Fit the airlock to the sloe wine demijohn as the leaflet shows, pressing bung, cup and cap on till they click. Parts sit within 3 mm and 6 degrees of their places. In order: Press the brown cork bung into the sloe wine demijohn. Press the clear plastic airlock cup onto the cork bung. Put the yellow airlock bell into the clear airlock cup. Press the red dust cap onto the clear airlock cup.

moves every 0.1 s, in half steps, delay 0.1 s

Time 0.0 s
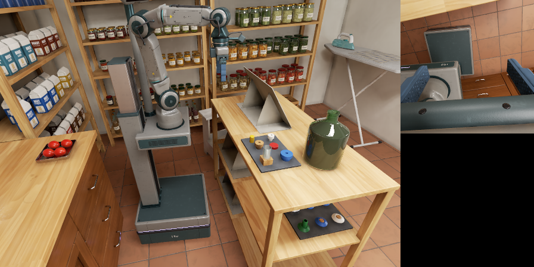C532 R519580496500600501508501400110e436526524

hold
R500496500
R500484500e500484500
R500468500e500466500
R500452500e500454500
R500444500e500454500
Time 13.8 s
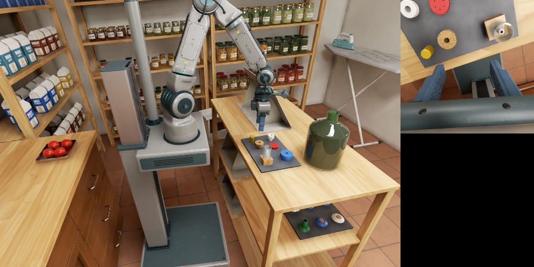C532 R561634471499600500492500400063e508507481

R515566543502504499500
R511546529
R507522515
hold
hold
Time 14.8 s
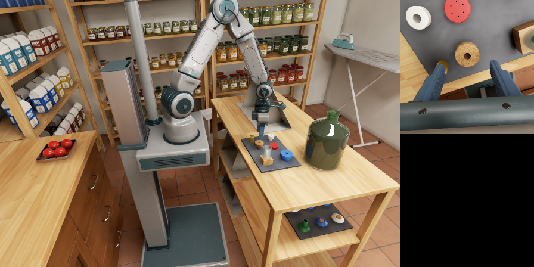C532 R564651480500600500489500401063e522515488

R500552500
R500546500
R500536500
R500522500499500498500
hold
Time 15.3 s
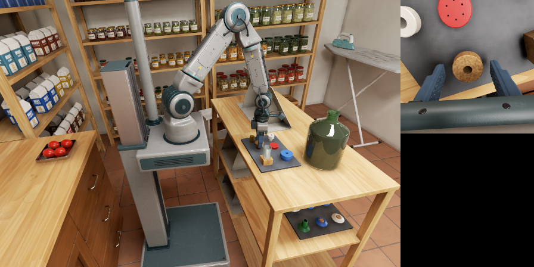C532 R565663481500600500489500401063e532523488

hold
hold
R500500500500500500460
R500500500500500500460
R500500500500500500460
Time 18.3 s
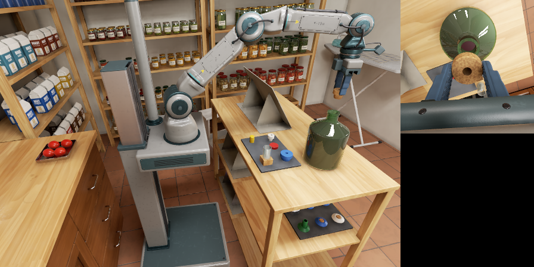C532 R629588455499600500489500401042e544531473

hold
R500522500
R499542498
R499558498
R496558498
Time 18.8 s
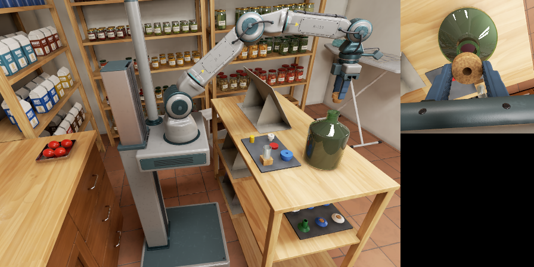C532 R629594454499600500489500401042e544531473

R496548498e503504512
R497534499e502504511
R500526500e502506508
R500526500
R500526500
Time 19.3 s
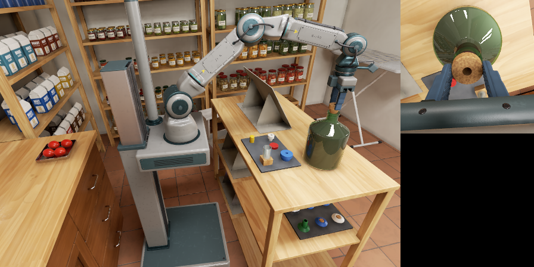C532 R629604454500600500489500401042e545533475

R500526500
R500526500
R498524501
R498526501
R498526501500500504500
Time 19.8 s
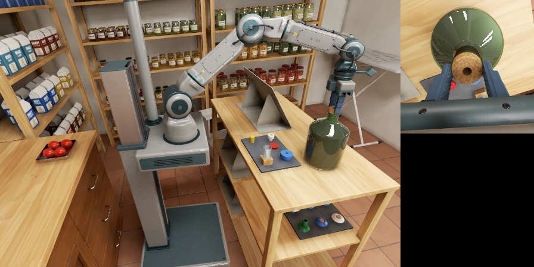C532 R629608454501600500489500401042e545533476

hold
hold
R499514503
R501508502501500502518
R501506502
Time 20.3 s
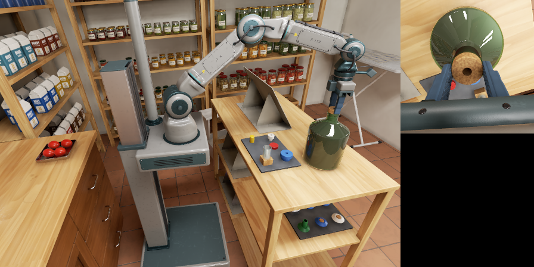C532 R629608454500600500489500401042e546534476

R500504500
hold
hold
hold
hold
R500474500
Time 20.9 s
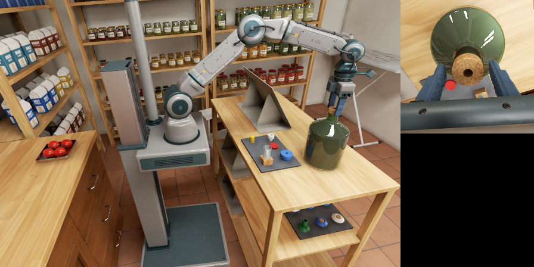C532 R629609454500600501489501401060e546534475

R496450500
R477428500
R451428497
R421454497
R399494496
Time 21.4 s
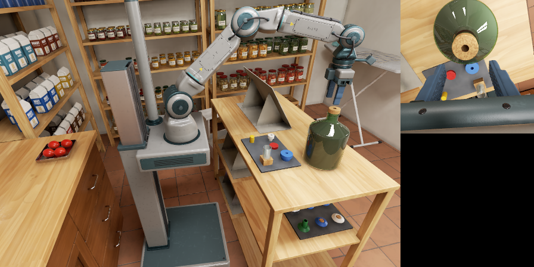C532 R623595454500600501489501401060e540527475

R395532497
R400554494498502501500
R408570495
R414578497e461476505
R418582496e472484503
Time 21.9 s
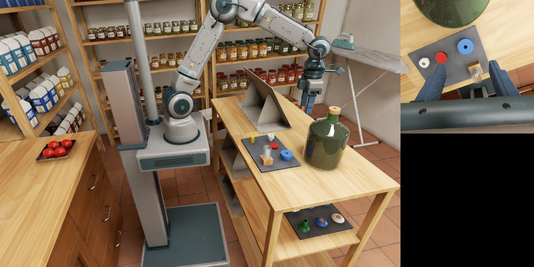C532 R598606453500600500488500401060e522513476

R420582495500500500500e479488501
R420582495
R421582497
R422582496
R427576496
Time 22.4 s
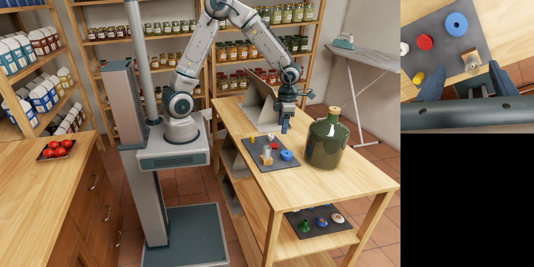C532 R577628452500600500488500401060e517510476

R442560498
R460540499
R478520499
hold
R500500500
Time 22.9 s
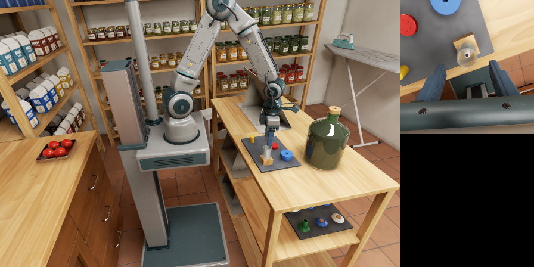C532 R566639452500600500488500401060e519511475

hold
hold
hold
R500522500
R500544500
R500560500
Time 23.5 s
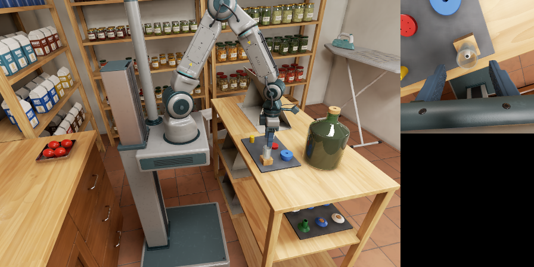C532 R566642452500600500488500401060e520511474

R500562500500498500500
R497556499
R500544500
R500524500
R500508500
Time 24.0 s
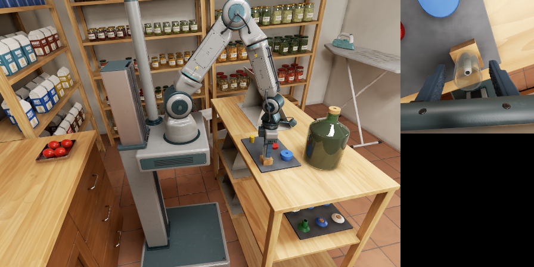C532 R567655452500600500489500401060e531518472

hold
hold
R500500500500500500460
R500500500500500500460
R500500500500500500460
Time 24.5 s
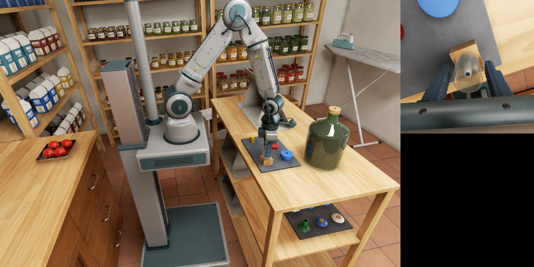C532 R566656452500600500489500401035e532519472

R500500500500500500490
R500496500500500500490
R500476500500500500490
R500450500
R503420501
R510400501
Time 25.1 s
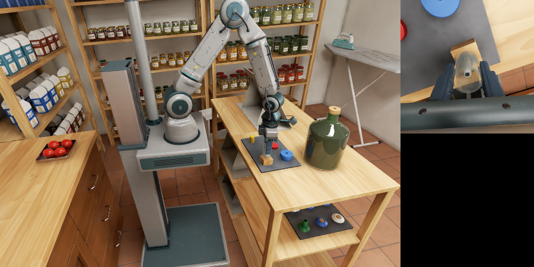C532 R567651452500600500489500401035e528516473

R529394501e435464516
R549398500e455478514
R567406501
R577410502
R578414501
